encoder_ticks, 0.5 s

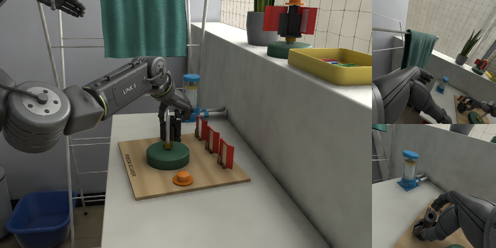R joints 55 22 -54 74 46 -57 43, 655 -52 930, -3 37 -93, 100 7 0, 50, tips 13 8 104, 19 71 106, 5 70 105, -8 34 55, -18 33 50. L joints -11 71 40 138 79 -62 91, 430 266 1209, 36 -78 -51, -90 -44 5, 81, tips 13 10 103, 18 -89 104, 3 -89 105, -11 -90 102, -24 -88 86. Torso joints 758. Base. Camera 354 -866 1257, 36 86 -37, 92 -38 1
2673,2293,1437,2887,2575,1399,2541,50,13,8,104,19,71,106,5,70,105,-8,34,55,-18,33,50,1924,2853,2506,3621,2952,1348,3078,81,13,10,103,18,-89,104,3,-89,105,-11,-90,102,-24,-88,86,758,0,0,2048

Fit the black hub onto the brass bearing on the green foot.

2675,2295,1437,2881,2595,1409,2507,32,13,17,104,19,61,106,5,60,105,-9,34,55,-18,33,51,1924,2853,2506,3621,2952,1347,3078,81,13,10,103,18,-89,104,3,-89,105,-11,-90,102,-24,-88,86,758,0,0,2048
